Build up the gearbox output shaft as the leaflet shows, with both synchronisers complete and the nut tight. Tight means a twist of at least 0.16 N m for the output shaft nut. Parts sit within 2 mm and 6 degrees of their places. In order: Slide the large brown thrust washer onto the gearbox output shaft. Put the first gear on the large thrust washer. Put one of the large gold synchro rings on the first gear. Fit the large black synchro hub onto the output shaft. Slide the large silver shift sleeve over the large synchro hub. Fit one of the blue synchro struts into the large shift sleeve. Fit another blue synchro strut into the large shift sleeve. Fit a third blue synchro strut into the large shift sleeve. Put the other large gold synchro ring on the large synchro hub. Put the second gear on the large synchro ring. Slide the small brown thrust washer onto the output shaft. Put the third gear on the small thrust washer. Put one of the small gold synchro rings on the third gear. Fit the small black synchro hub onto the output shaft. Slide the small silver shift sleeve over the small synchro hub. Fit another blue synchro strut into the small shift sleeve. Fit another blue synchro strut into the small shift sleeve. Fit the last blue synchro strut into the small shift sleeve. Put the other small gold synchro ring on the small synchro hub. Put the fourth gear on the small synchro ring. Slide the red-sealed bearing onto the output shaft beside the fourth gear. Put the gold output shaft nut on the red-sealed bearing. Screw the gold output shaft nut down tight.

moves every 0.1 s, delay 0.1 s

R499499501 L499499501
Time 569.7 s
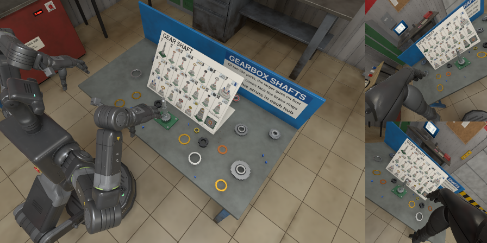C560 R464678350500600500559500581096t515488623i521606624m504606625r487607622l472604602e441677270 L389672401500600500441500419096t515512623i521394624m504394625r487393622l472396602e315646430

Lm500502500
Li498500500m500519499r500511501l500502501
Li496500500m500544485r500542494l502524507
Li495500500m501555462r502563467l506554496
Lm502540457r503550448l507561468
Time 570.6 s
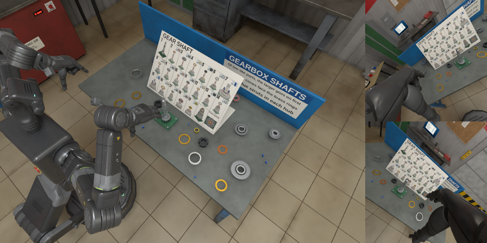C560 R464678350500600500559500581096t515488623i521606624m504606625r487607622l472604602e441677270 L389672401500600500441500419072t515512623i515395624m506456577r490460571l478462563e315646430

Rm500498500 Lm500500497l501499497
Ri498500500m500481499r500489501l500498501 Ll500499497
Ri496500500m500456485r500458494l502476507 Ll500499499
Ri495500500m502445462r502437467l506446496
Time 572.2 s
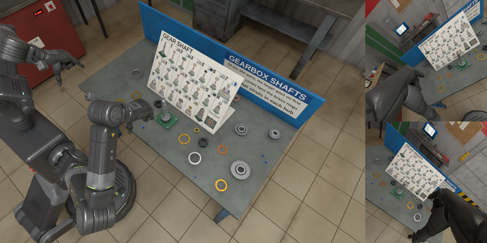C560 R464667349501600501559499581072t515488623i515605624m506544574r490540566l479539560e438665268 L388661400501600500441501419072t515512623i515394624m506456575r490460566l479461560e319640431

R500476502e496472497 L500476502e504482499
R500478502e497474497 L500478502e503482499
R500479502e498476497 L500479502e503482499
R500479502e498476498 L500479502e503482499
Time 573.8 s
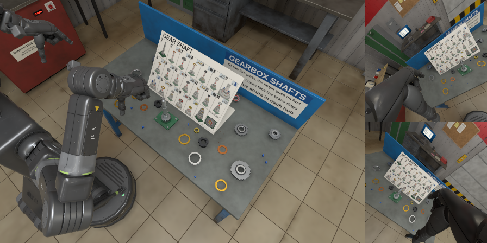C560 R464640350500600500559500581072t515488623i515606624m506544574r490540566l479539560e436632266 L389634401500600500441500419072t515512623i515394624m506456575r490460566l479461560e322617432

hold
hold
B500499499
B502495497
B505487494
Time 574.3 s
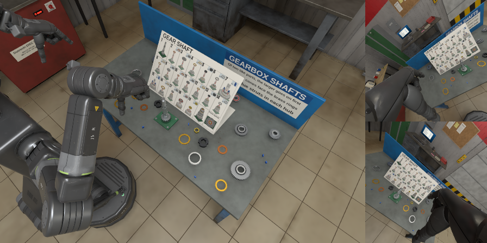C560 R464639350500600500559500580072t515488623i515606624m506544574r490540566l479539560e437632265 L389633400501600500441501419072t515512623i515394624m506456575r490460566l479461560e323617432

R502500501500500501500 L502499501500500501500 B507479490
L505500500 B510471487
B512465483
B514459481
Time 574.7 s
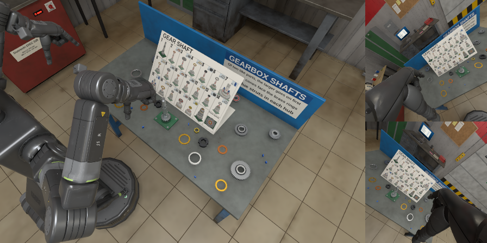C560 R474639343500600500562500578072t515488623i515606624m506544574r490540566l479539560e445632258 L400633396500600500438500421072t515512623i515394624m506456575r490460566l479461560e339617428

B516454478
B517450476
B518445473
B519442472
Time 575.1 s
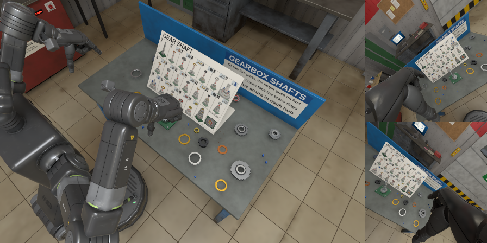C560 R494639327500600500567500574072t515488623i515606624m506544574r490540566l479539560e460632243 L424633385500600500433500426072t515512623i515394624m506456575r490460566l479461560e366617421

B519441472
B519441472
B519442472
B519444473
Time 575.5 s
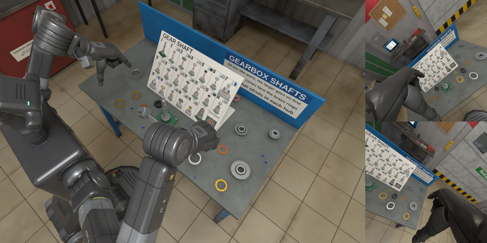C560 R518640304500600500573500568072t515488623i515606624m506544574r490540566l479539560e476632225 L453634368500600500427500432072t515512623i515394624m506456575r490460566l479461560e397617410

B518446474
B517449475
B516454478
B514460481
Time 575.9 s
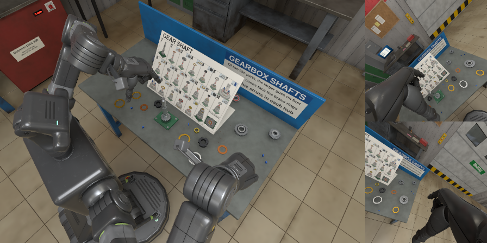C560 R537640283500600500578500562072t515488623i515606624m506544574r490540566l479539560e489632208 L477634352500600500422500438072t515512623i515394624m506456575r490460566l479461560e424617398

B512465483
B510472486
B507479490
B504487494
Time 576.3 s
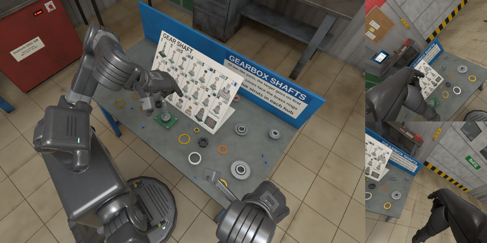C560 R548640269500600500581500559072t515488623i515606624m506544574r490540566l479539560e496631197 L492633340500600500419500441072t515512623i515394624m506456575r490460566l479461560e439617391

B502494497
hold
hold
hold
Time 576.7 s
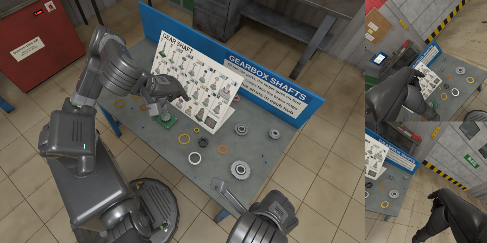C560 R549639267500600500581500558072t515488623i515606624m506544574r490540566l479539560e496631196 L493633339500600500419500442072t515512623i515394624m506456575r490460566l479461560e440617390

hold
hold
hold
hold
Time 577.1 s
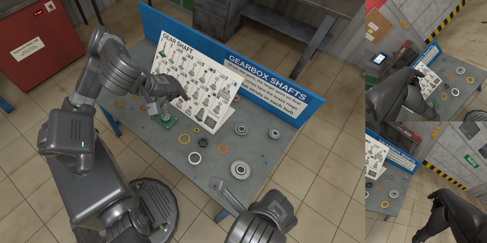C560 R550639267500600500582500558072t515488623i515606624m506544574r490540566l479539560e496632196 L494633338500600500419500442072t515512623i515394624m506456575r490460566l479461560e441617389

hold
R499499502
R501500500
R505502497501500500500
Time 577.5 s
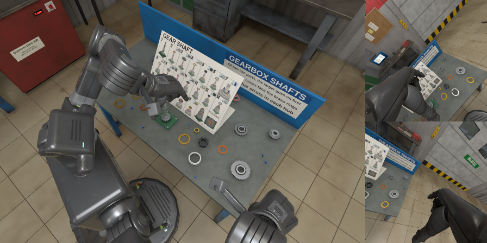C560 R550639267500600500582500558072t515488623i515606624m506544574r490540566l479539560e496632196 L494633339500600500419500442072t515512623i515394624m506456575r490460566l479461560e441617389

R510504494503501501500
R515507491505501502500
R520511488506501502500
R524517486508501502500
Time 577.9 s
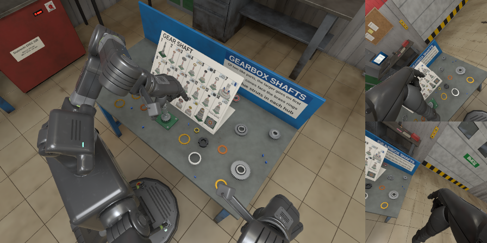C560 R554642264498600505582499557072t515488623i515606624m506544574r490540566l479539560e500638194 L494633339500600500419500442072t515512623i515394624m506456575r490460566l479461560e441617389

R528523485508501503500
R532529484509500504500
R535536486509500504500
R537544491510500505500e520547499
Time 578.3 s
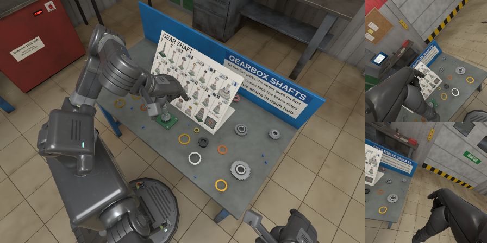C560 R566652258493598517582496556072t515488623i515606624m506544574r490540566l479539560e507654191 L494633339500600500419500442072t515512623i515394624m506456575r490460566l479461560e441617389

R537552497509499505500e521550503
R536558504509498506500e523553509
R534563512508497506500e525557515
R530568522507496507500e524557521
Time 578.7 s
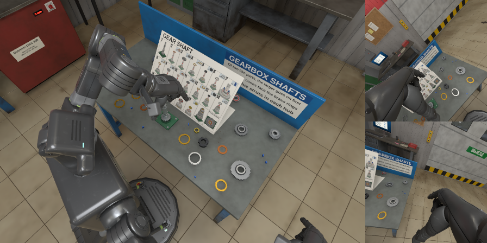C560 R580674257485594530582495557072t515488623i515606624m506544574r490540566l479539560e516675194 L494633339500600500419500442072t515512623i515394624m506456575r490460566l479461560e441617389

R525569533506494506500e523555527
R520570543505493506500e522552533
R514567550504492506500e520547537
R507563556503491505500e518543540
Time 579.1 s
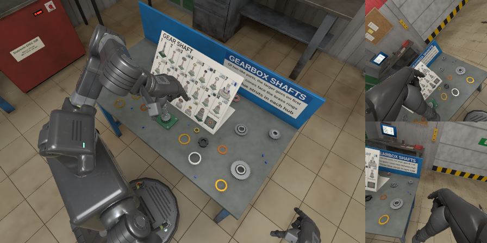C560 R590702271473589536577498564072t515488623i515606624m506544574r490540566l479539560e525696207 L494633339500600500419500442072t515512623i515394624m506456575r490460566l479461560e440617389

R501559562502490504500
R495552563501489502500
R490546564501489501500
R486538561501489501500
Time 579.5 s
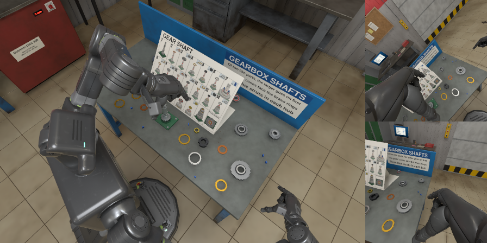C560 R589725296463587533566500575072t515488623i515606624m506544574r490540566l479539560e530710225 L494633339500600500419500442072t515512623i515394624m506456575r490460566l479461560e441617389

R484531557500490500500
R484525551500491500500
R484520544500492499500
R486514535500493499500
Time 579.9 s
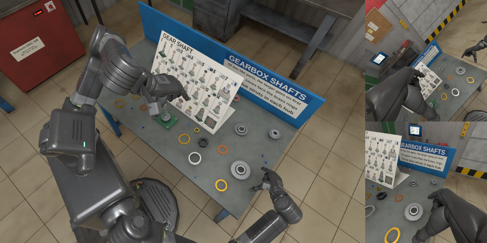C560 R583738318457586528555501583072t515488623i515606624m506544574r490540566l479539560e532716239 L494633339500600500419500442072t515512623i515394624m506456575r490460566l479461560e441617389

R489509526500495499500
R493504516500497499500
R496501507
hold
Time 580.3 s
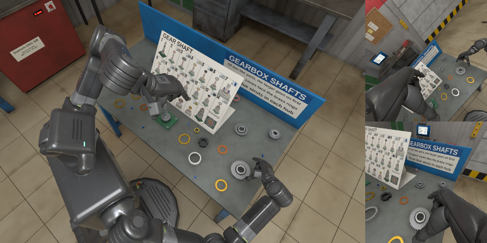C560 R579742327457587525550500587072t515488623i515606624m506544574r490540566l479539560e532718244 L494634339500600500419500442072t515512623i515394624m506456575r490460566l479461560e441617389

R498499500500500500500
hold
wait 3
R498497501
R497497501
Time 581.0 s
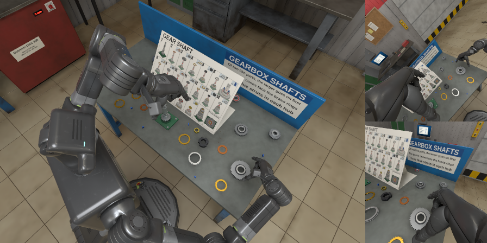C560 R579742327456587525550500587072t515488623i515606624m506544574r490540566l479539560e532718244 L494634339500600500419500442072t515512623i515394624m506456575r490460566l479461560e441617389

hold
hold
hold
L501507502499500499500t500496501i500503501e497499503
L505515504498500499500t500491502i500509502e492499507
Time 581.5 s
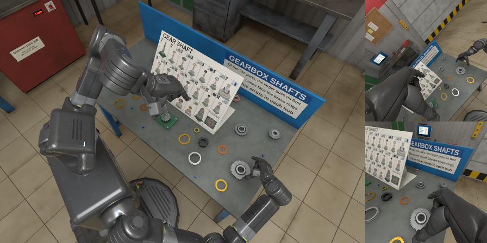C560 R579742327457587525550500587072t515488623i515606624m506544574r490540566l479539560e532718244 L494634339500600500419500442072t515512623i515395624m506456575r490460566l479461560e440617389

L509526507497499498500t500489501i500511501e489500512
L513535509496499497500t500494500i500506500e487502514
L517545512495499496500t500497500i500504500e491508518
R499499500 L520551514494499496500e500519522
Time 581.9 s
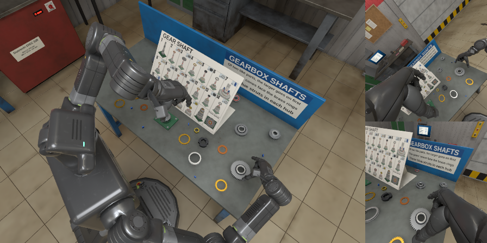C560 R578742327457587525550500587072t515488623i515606624m506544574r490540566l479539560e532718244 L499646342503600496419500441055t515501624i515405625m506456575r490460566l479461560e436618395

L522555514493499495500t500490501i500511501m500500499r500499499l500500499e508528524
L523557514493499495500t500498500i500502500m500500499r500499500e512535525
L522558514493499495500t500494500i500506500e514540524
L522557514493499495500t500502499i500496499m500500501
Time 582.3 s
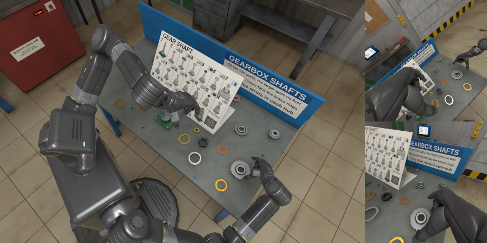C560 R579742327457587525550500587072t515488623i515606624m506544574r490540566l479539560e532718244 L509668347509599487420500440047t515497625i515412626m506456574r490459566l479461559e440631405

L522558514494499494500
L522557514494499494500
L521557514494499495500
L522557514493499495500e505540513
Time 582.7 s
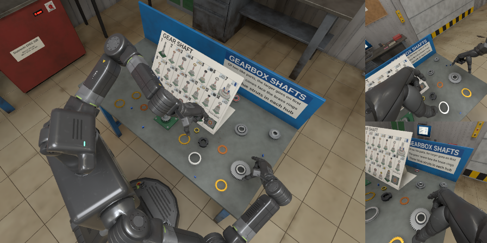C560 R579742327457587525550500587072t515488623i515606624m506544574r490540566l479539560e532718244 L519692352517596478421500439050t515498624i515409625m506456575r490459566l479461559e443648412

L522557514493499495500e504541511
L522557515494498494500e503541509
Re501502500 L522557515494498494500e503543507
L523557514494499495500e502545505
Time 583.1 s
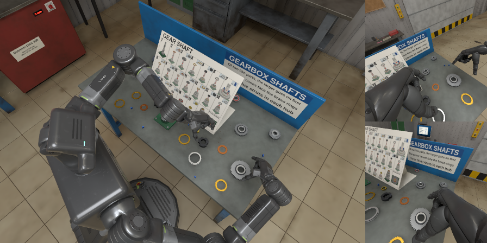C560 R579742327457587525550500587072t515488623i515606624m506544574r490540566l479539560e532719244 L528715358523593470422500438050t515498624i515409625m506456575r490459566l479461559e445665416

L523557515493499495500e501546502
Re498501504 L523557515494498494500e501545499
L523558515494498494500e501545496
L523558514494499494500e501547493
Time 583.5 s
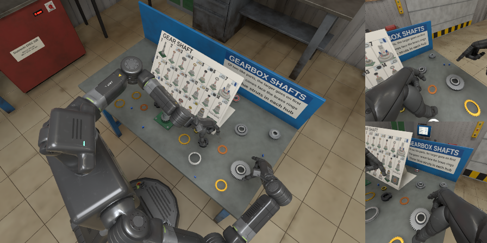C560 R579742327456587525550500587072t515488623i515606624m506544574r490540566l479539560e532718245 L538739363530588463422500437050t515498624i515409625m506456575r490459566l479461559e445683416

L523556514494499494500e502544490
L522553514494498495500e503541487
L519546513495498495500e503536485
L516537511496498496500
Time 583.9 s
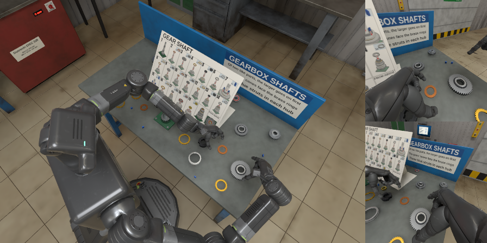C560 R579742327457587525550500587072t515488623i515606624m506544574r490540566l479539560e532719245 L547761368536582456423499436050t515498624i515409625m506456575r490459566l479461559e446699411

L512526508497499497500
L508516505498499498500
L504507503499499498500
L501501502
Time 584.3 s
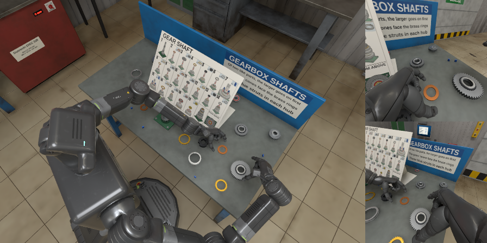C560 R579742327457587525550500587072t515488623i515606624m506544574r490540566l479539560e532718245 L552772370539579453423499436050t515498624i515409625m506456575r490459566l479461559e447705407

hold
hold
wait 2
L498498500
L498497500
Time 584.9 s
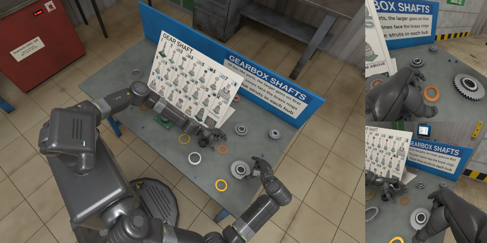C560 R579742327456587525550500587072t515488623i515606624m506544574r490540566l479539560e532718245 L552772371540579453424500435050t515498624i515409625m506456575r490459566l479461559e447706407

hold
hold
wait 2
L501500500
L502502499
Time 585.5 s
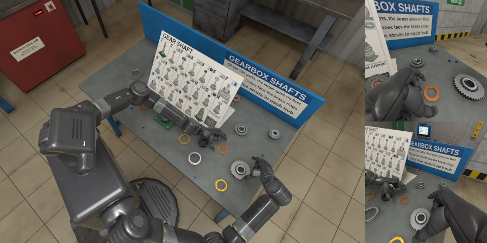C560 R579742327456587525550500587072t515488623i515606624m506544574r490540566l479539560e532718245 L552772371540579453424500435050t515498624i515409625m506456575r490459566l479461559e447706407

L503503497
L503502497
L504501498
L503502498
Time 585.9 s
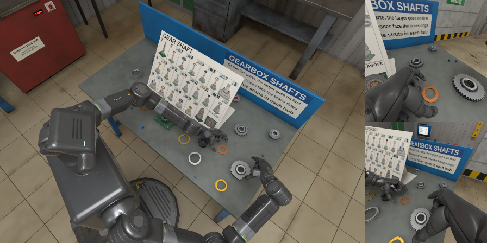C560 R579742327456587525550500587072t515488623i515606624m506544574r490540566l479539560e532718245 L554773370540579453424500435050t515498624i515409625m506456575r490459566l479461559e448707406

L503503498
L503503498
L503503498
L502504498
